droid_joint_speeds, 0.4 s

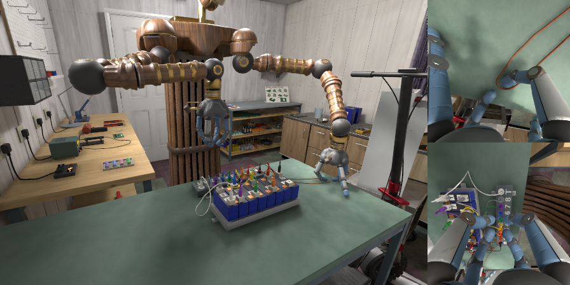R joints 49 81 -93 139 81 -94 -45, 450 -134 248, 0 0 -100, -71 71 0, 30, tips 0 -25 179, 25 0 179, 0 25 179, -25 0 179. L joints 60 89 -128 96 84 -52 101, 616 447 0, 1 0 -100, -46 -89 0, 24, tips 0 22 163, 143 0 160, 0 -22 163, -143 0 160. Torso joints 439. Base. Camera 1189 -501 529, -84 42 -33, 45 90 1

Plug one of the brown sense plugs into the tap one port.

[0.00, 0.00, 0.00, 0.00, 0.00, 0.00, 0.00, 0.85, 0.000, 0.000, 0.000, 0.000, 0.000, 0.000, 0.000, 0.000, 0.000, 0.000, 0.000, 0.000, 0.00, 0.00, 0.00, 0.00, 0.00, 0.00, 0.00, 0.95, 0.000, -0.017, -0.001, -0.003, 0.000, 0.002, 0.000, 0.017, -0.001, 0.003, 0.000, 0.003, 0.000, 0.000, 0.000, 0.000]
